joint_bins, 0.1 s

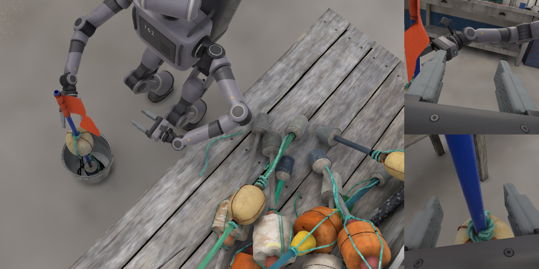R joints 52 24 -61 68 -84 23 -46, 640 -53 703, 58 73 -35, 78 -62 0, 75. L joints 96 66 -122 99 22 53 -126, 448 189 850, 17 -98 3, -98 -17 -1, 60. Torso joints 189. Camera 950 760 2450, -36 -18 -91, -66 74 11

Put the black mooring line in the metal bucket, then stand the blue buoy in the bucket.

124 141 128 143 127 127 134 204 128 128 128 128 128 128 128 162 128
